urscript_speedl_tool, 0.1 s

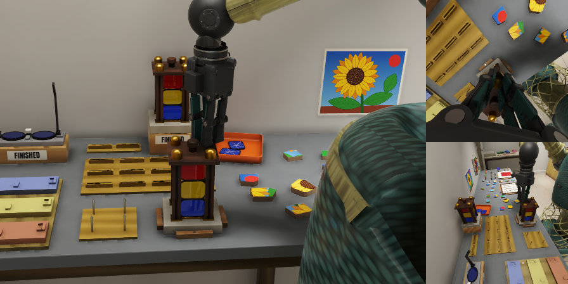R 5 449 1081, 0 100 0, 66 0 -75, 16. Base. Camera 1426, 1 40 92, 100 -3 0

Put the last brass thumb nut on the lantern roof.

speedl(in_tool([0.000, 0.000, 0.000, 0.00, -0.04, 1.94]), a=5)
rq_move(237)
set_base([0.000, 0.000, 0.00])
